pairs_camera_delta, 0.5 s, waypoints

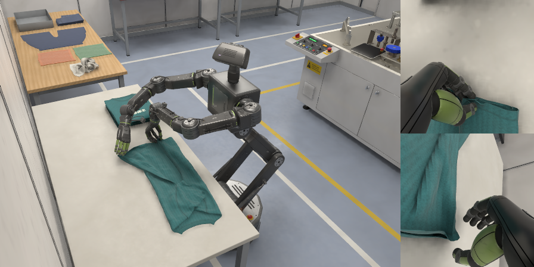R -441 92 1952, -43 81 40, 34 55 -76, 50, tips 15 14 124, 21 79 125, 4 80 125, -13 81 122, -28 82 109. L -247 31 2086, 40 83 40, 83 -14 -54, 6, tips 15 -35 124, 21 -55 126, 4 -59 125, -13 -57 123, -29 -59 110. Base. Camera 1274, 2 -81 -58

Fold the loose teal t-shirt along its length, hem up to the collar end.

R: position x=-2 y=+6 z=-1 rotation rx=-0.2 ry=+6.9 rz=+4.3 grip=-1 thumb thumb_x=+0 thumb_y=+0 thumb_z=+0 index index_x=+0 index_y=+0 index_z=+0 middle middle_x=+0 middle_y=+0 middle_z=+0 ring ring_x=+0 ring_y=+0 ring_z=+0 | L: position x=-15 y=-10 z=+5 rotation rx=+0.5 ry=-0.1 rz=+0.8 grip=+23 thumb thumb_x=-1 thumb_y=+11 thumb_z=+0 index index_x=+0 index_y=-14 index_z=-1 middle middle_x=+0 middle_y=-10 middle_z=+0 ring ring_x=+0 ring_y=-12 ring_z=+0 little little_x=+1 little_y=-11 little_z=-1 | base forward=+0 left=+0 turn_left=+0.0
